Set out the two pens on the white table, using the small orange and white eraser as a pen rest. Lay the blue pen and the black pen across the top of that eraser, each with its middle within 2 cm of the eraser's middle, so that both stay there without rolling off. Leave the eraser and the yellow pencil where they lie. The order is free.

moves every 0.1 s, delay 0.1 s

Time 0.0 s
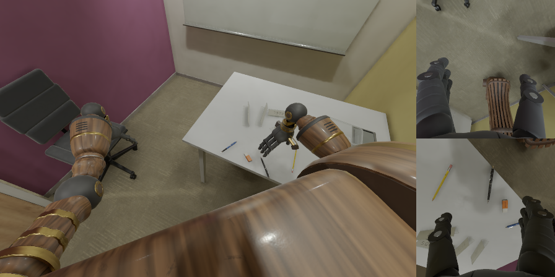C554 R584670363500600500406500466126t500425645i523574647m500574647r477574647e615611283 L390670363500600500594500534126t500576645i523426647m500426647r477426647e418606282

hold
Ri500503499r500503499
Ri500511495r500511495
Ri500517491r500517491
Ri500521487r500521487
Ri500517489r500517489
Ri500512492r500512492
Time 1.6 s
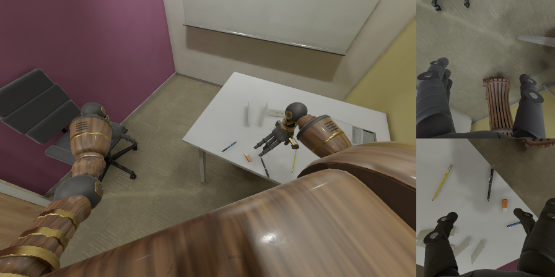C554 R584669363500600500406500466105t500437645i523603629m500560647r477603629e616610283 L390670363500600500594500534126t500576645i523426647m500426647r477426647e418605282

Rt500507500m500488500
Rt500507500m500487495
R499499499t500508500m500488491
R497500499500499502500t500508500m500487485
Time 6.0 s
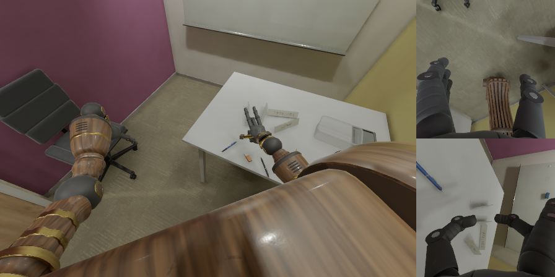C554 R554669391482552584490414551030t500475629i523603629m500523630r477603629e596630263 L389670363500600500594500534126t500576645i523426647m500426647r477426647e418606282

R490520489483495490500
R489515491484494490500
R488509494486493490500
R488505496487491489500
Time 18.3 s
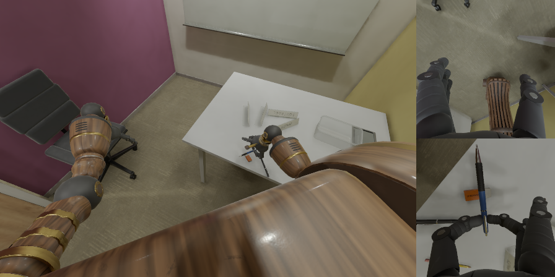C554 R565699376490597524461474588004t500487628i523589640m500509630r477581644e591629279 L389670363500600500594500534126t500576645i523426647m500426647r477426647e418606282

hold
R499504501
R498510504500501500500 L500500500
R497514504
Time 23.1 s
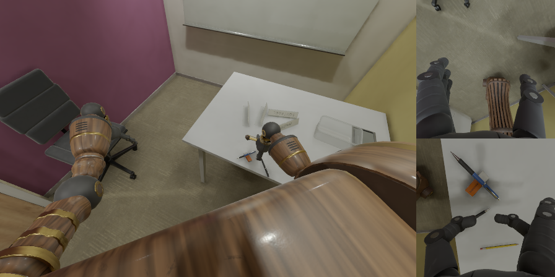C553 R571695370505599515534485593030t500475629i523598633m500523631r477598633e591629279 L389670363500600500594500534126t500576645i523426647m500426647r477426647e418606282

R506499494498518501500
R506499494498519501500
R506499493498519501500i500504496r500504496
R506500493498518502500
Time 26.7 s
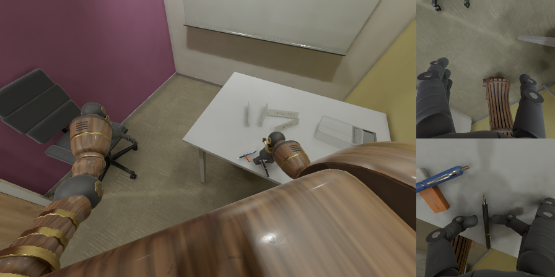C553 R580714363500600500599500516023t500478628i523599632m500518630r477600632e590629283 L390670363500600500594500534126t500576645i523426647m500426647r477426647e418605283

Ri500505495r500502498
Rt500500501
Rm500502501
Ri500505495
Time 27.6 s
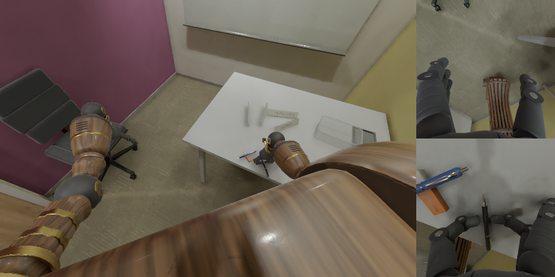C553 R580715364500600500599500516015t500483628i523601631m500515630r477603629e590629283 L390670363500600500594500534126t500576645i523426647m500426647r477426647e419605283

Rm500496501
Rt500503500m500495500
Rt500503500m500495500
R499503500t500504500m500495500 L499500499
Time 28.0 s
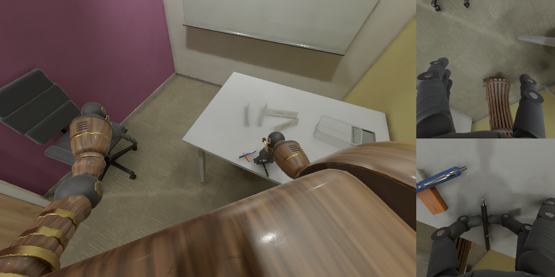C553 R580714364500600500599500516008t500485629i523601631m500511630r477603629e590629283 L390670363500600500594500534126t500576645i523426647m500426647r477426647e419605283

Rt500500499i500501499m500499499r500499501
Rt500501499i500499501m500496498r500494505 L499500500
Ri500494505m500495497
R499501500t500502499i500492506r500494505
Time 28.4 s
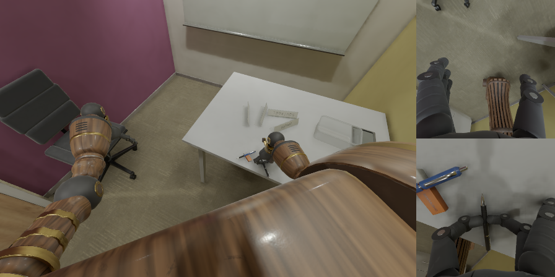C553 R580715364500600500599500516005t500487628i523601631m500509630r477601630e589629283 L389670363500600500594500534126t500576645i523426647m500426647r477426647e418606283

R499500499t500503499i500492506m500495498r500494505
R499498499r500494505
R499496499 L501500500
R499492499i500494505m500495498r500494505 L500500499
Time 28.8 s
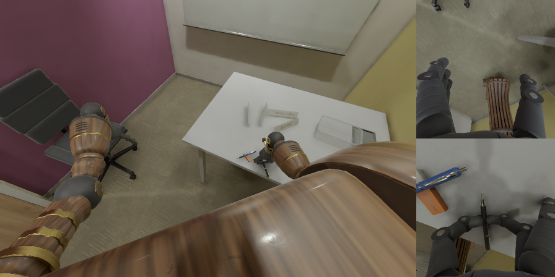C554 R580714364501600500599499516004t500486628i523597634m500509630r477598633e590629282 L389670363500600500594500534126t500576645i523426647m500426647r477426647e418606282

R500488498i500493505r500493505 L501499499
R500484499500497500500i500493504r500493505
R499482500500493499500
R497482501500490498500t500504499i500495503m500494497r500496502
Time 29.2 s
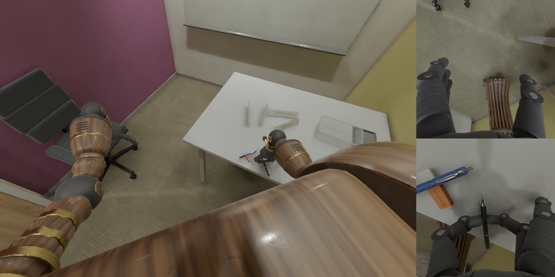C553 R580709363500600500598499518004t500486628i523589640m500508630r477590639e592628282 L390670363500600500594500534126t500576645i523426647m500426647r477426647e418606283

R495483501501486497500i500493504r500499501
R494484500502483496500i500493504r500499501
R493487499501482496500i500496502r500497501
R493491500501482496500i500497501r500499500
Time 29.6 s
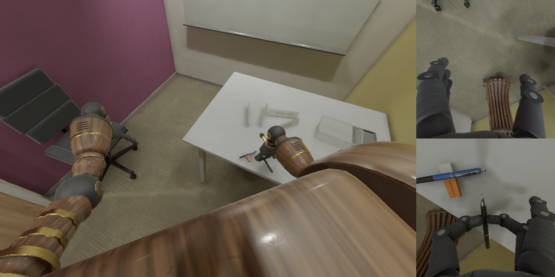C554 R578702364505600503593495537004t500487629i523582643m500508630r477588641e594628280 L390670363500600500594500534126t500576645i523426647m500426647r477426647e419606282

R492493501502481496500r500502499
R493494501503482497500
R493495500503482497500i500498501
R495496498502482497500
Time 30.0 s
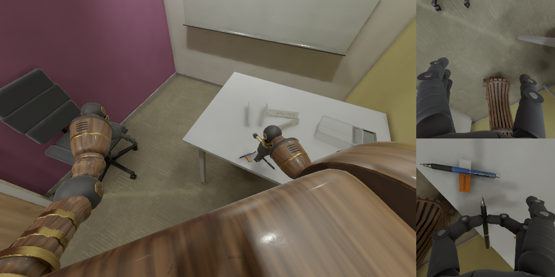C554 R575698364509599508578488561004t500487629i523579645m500509630r477585642e592629277 L390670363500600500594500534126t500576645i523426647m500426647r477426647e419606282

R494496499503482497500 L500498499
R493497501504482497500
R492498502503482498500
R493499501503482498500 L499501500
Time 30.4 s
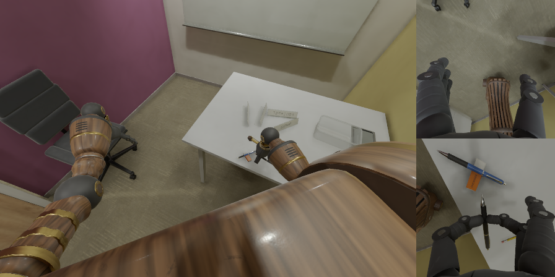C553 R572697365511598515557481580004t500487629i523577645m500509630r477587641e591631275 L389670363500600500594500534126t500576645i523426647m500426647r477426647e418606283

R494500500504483498500
R494499499504483499500
R495499499504482499500
R495501500504482499500
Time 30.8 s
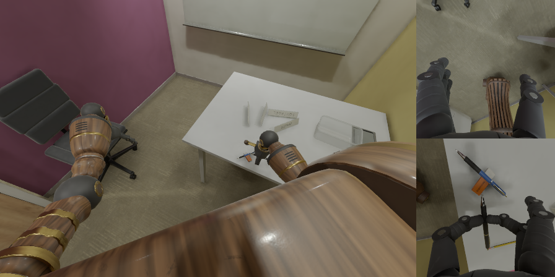C554 R569697365508597523533476591004t500487629i523577645m500509630r477588641e592631270 L389670363500600500594500534126t500576645i523426647m500426647r477426647e418606282

R494501500504482499500
R495501500504482499500
R496501499505483500500 L500499499
R495502499505483501500
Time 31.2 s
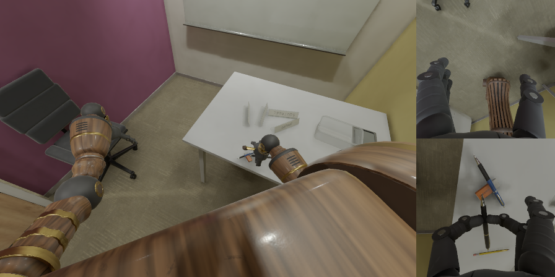C554 R566697365502595530506470595004t500487629i523577645m500509630r477588641e594631267 L390670362500600500594500534126t500576645i523426647m500426647r477426647e419606282

R495502500504482501500 L501499501
R496503501504482500500
R496504501504482501500
R495504500504484501500
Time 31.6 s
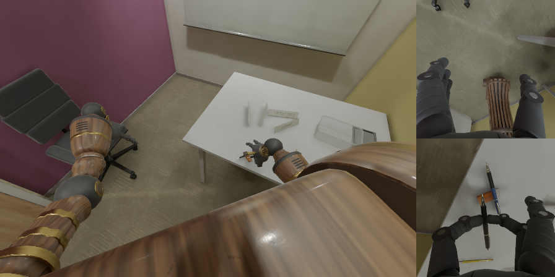C554 R564698365493593536481463591004t500487629i523577645m500509630r477588641e597630264 L390670363500600500594500534126t500576645i523426647m500426647r477426647e418605282

R496503500503486501500
R497503499502489501500
R497502500502492501500
R498502500501495501500
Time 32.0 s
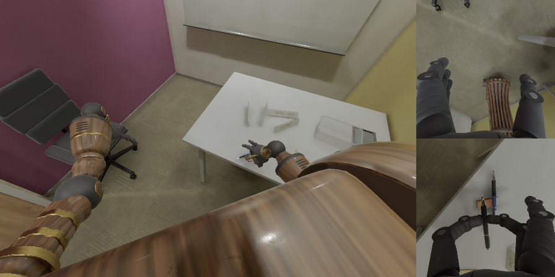C553 R562700365483591538461458582004t500487629i523577645m500509630r477588641e599629264 L390670363500600500594500534126t500576645i523426647m500426647r477426647e418606282

L500500500
R500500500
hold
hold
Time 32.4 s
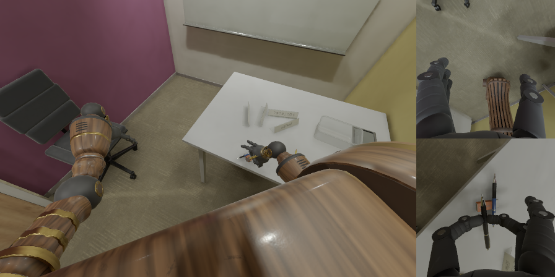C554 R561700365481591538459458581004t500487629i523577645m500509630r477588641e599629264 L390670363500600500594500534126t500576645i523426647m500426647r477426647e418606282

hold
hold
R501500498
hold
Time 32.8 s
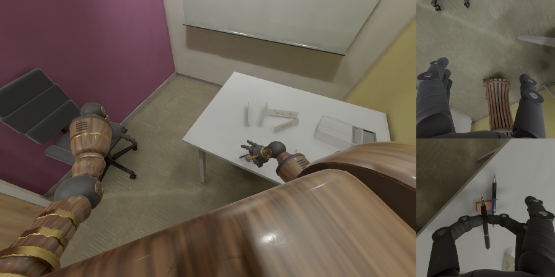C554 R562701365481591538459458581004t500487629i523577645m500509630r477588641e599629264 L390670363500600500594500534126t500576645i523426647m500426647r477426647e419606282

R501499499
R499500502
hold
R498501501
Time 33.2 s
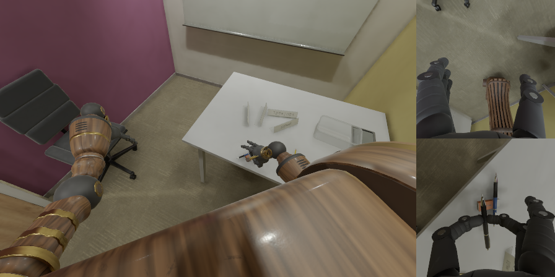C553 R561701366481591538459458581004t500487629i523577645m500509630r477588641e599629264 L389670363500600500594500534126t500576645i523426647m500426647r477426647e418606282

R492504500
R485508500
R483513501
R486517501 L501500500
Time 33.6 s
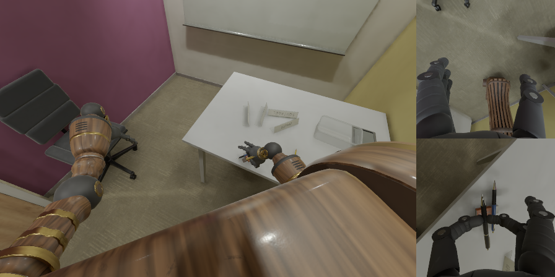C553 R557703366481591538459458581004t500487629i523577645m500509630r477588641e595631264 L389670363500600500594500534126t500576645i523426647m500426647r477426647e418606282

R491516503
R495512504
R498509503
R499506502
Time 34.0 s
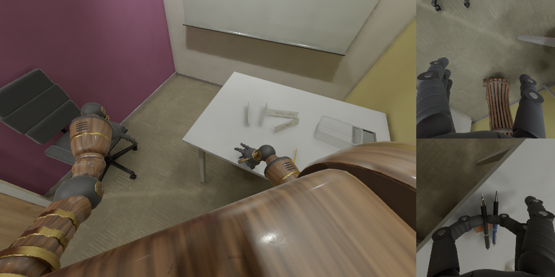C554 R553711367481591538459458581004t500487629i523577645m500509630r477588641e587634266 L390670363500600500594500534126t500576645i523426647m500426647r477426647e418606282

hold
hold
hold
hold
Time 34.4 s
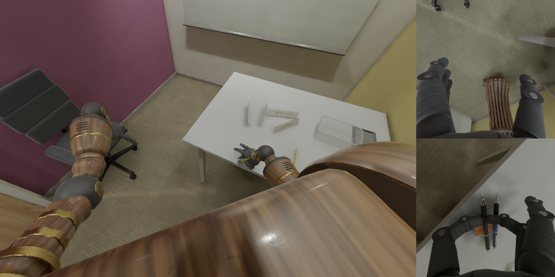C554 R553711367481591538459458581004t500487629i523577645m500509630r477588641e586634266 L390670363500600500594500534126t500576645i523426647m500426647r477426647e419606282

L500499499
L500499500
Rt500502499m500497498r500501500
Rt500501500m500499500 L501500501
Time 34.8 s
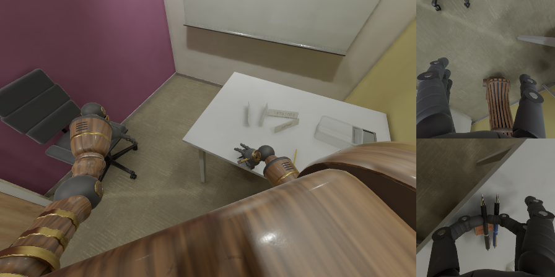C553 R553711368481591538459458581004t500487629i523577645m500509630r477588641e586634266 L390670363500600500594500534126t500576645i523426647m500426647r477426647e418606282

Rt500498500m500501500
Rt500497500m500503500
Rt500496500m500504500
hold
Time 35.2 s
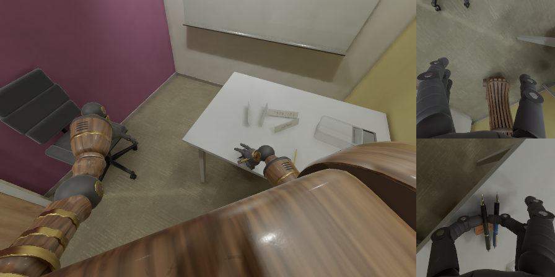C554 R554711368481591538459458581008t500485629i523577645m500511631r477588641e586634266 L390670363500600500594500534126t500576645i523426647m500426647r477426647e419606282

R499500500t500499500i500508496m500503500r500504497 L499500499
Ri500514492r500509493
R500498499i500514492r500511492
R501495498i500513491m500501500r500510492
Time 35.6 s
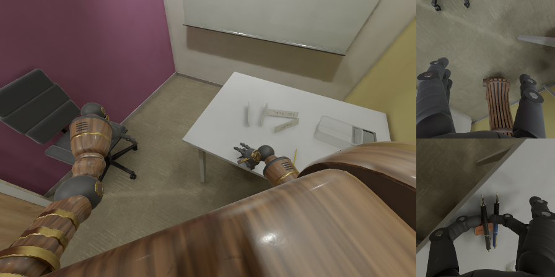C554 R553711368481591538459458581013t500483629i523586641m500514631r477593637e586634266 L390670363500600500594500534126t500576645i523426647m500426647r477426647e419606282

R502493497i500512492r500507495
R502490496i500510493 L500499500
R503485496498500499500i500507495r500503497
R505480497496500498500
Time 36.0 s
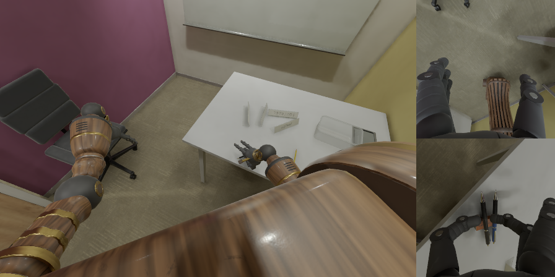C554 R554708366481591537459458581014t500483629i523600631m500515631r477601631e589634264 L390670363500600500594500534126t500576645i523426647m500426647r477426647e419606282

R507474501493500496500t500492500m500508500
R508466504490500495500t500484501m500517500 L499500500
R508464506489499495500t500480506i500502498m500524510
R507468505490499495500t500476515m500527516
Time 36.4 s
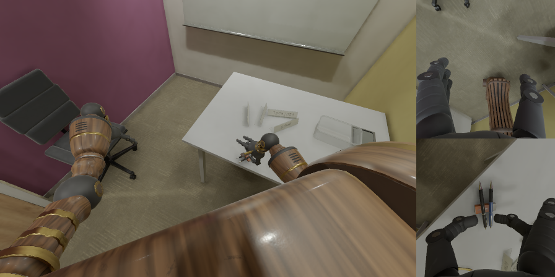C553 R557695367487595527457470585032t500475629i523601631m500525631r477602629e593631269 L389670363500600500594500534126t500576645i523426647m500426647r477426647e418606282

R506474503492500496500t500474514m500528513
R505481500494501497500t500470510m500522506
R504489499t500468504m500526501 L500499499
R502495500t500479502 L500499500
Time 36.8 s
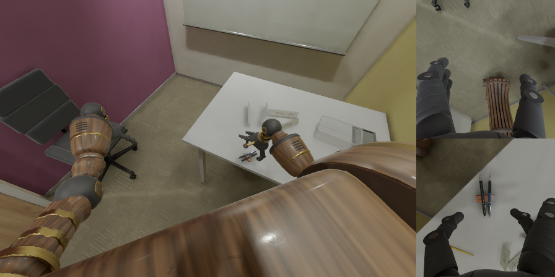C554 R560685367492598516455482588096t500444645i523601631m500557647r477602629e594629277 L389670363500600500594500534126t500576645i523426647m500426647r477426647e418606282

R501499500499500500500t500488500m500513500
Rt500494499m500504500
Rt500497499
hold
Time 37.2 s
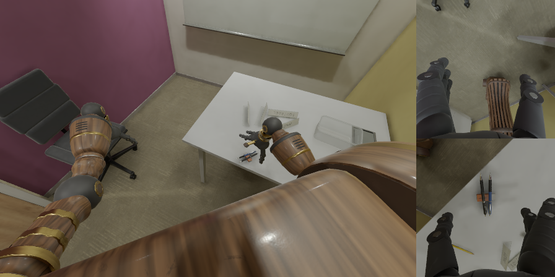C554 R561684367492599515455483588126t500425645i523601631m500574647r477602629e595628278 L389670363500600500594500534126t500576645i523426647m500426647r477426647e418605282

hold
hold
R500500499 L500499499
R501500500 L501500500
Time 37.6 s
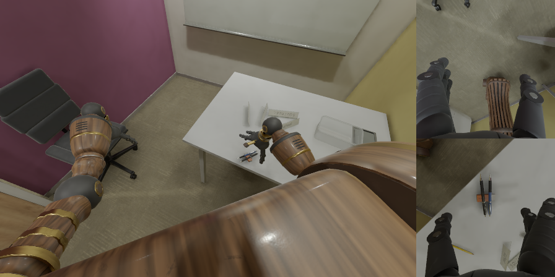C553 R560684368492599515456483588126t500425645i523601631m500574647r477602629e594628278 L389670363500600500594500534126t500576645i523426647m500426647r477426647e418606283

R501500500 L501500501
L501500501
hold
hold
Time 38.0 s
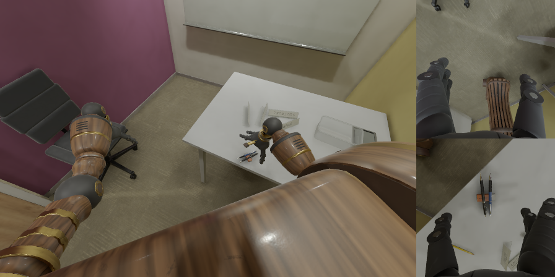C554 R561684367492599515456483588126t500425645i523601631m500574647r477602629e595628278 L390670363500600500594500534126t500576645i523426647m500426647r477426647e419605282

hold
hold
hold
hold
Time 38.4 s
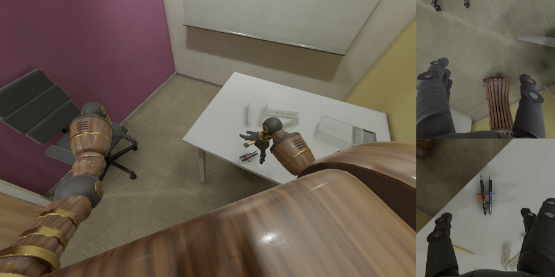C554 R561684367492599515456483588126t500425645i523601631m500574647r477602629e595628278 L390670363500600500594500534126t500576645i523426647m500426647r477426647e419605283

hold
hold
R500499499
L499499498
R498500501 L499500500
hold
L499500500
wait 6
L502499500
R501499498
L501499499
R501500500 L500500500
done
